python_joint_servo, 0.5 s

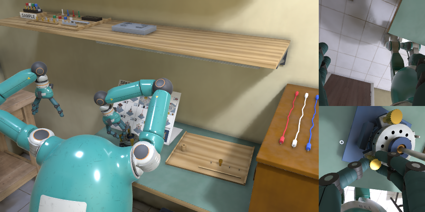R joints 150 40 -90 115 -64 91 1, 363 -18 980, 15 -27 -95, 14 -95 29, 7, tips 0 -12 145, 12 13 147, -12 13 146. L joints 125 109 -53 121 -51 116 -37, 320 341 1095, 0 0 -100, 0 -100 0, 126, tips 0 75 145, 12 -74 147, -12 -74 147. Torso joints 376. Camera -834 -500 1815, 86 20 -46, 22 -98 0
right.servo_j([2.623, 0.694, -1.575, 1.999, -1.121, 1.581, 0.022])
right.gripper.move(0.007)
right.move_thumb(0.000, -0.012, 0.145)
right.move_index(0.012, 0.013, 0.147)
right.move_middle(-0.012, 0.013, 0.146)
left.servo_j([2.175, 1.899, -0.933, 2.118, -0.892, 2.016, -0.648])
left.gripper.move(0.126)
left.move_thumb(0.000, 0.075, 0.145)
left.move_index(0.012, -0.074, 0.147)
left.move_middle(-0.012, -0.074, 0.147)
torso.move(0.376)

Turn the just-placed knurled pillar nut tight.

right.servo_j([2.780, 0.686, -1.747, 1.998, -1.035, 1.443, 1.120])
right.gripper.move(0.000)
right.move_thumb(0.000, -0.001, 0.141)
right.move_index(0.012, 0.004, 0.143)
right.move_middle(-0.012, 0.005, 0.144)
left.servo_j([2.176, 1.898, -0.932, 2.117, -0.891, 2.018, -0.647])
